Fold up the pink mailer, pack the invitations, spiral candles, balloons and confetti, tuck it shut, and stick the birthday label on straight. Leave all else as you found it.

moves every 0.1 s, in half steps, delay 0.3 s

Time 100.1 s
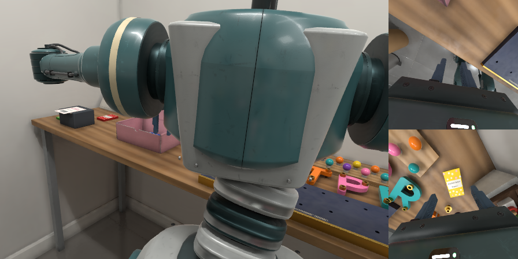C518 R692580435500600500588500548081e655510372 L479571447500600500597500476034e408521421

R496596510
R497578506
R497550503500500500464e489520520
R500522500
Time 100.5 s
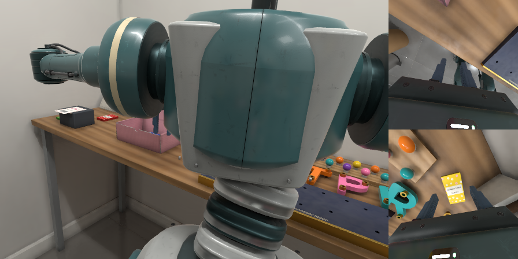C518 R692591437500600499588500548076e654515376 L479571447500600500597500476034e408521421

hold
hold
hold
hold
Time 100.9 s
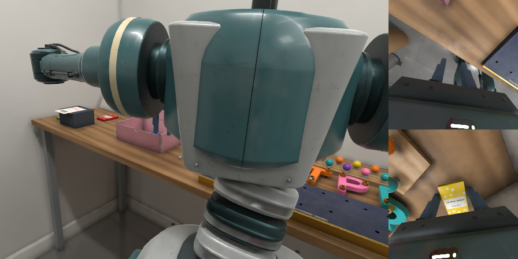C518 R691603438500600499588501548061e651521381 L479571447500600500597500476034e408521421

R500494500
R500472500
R500448500
R500436500
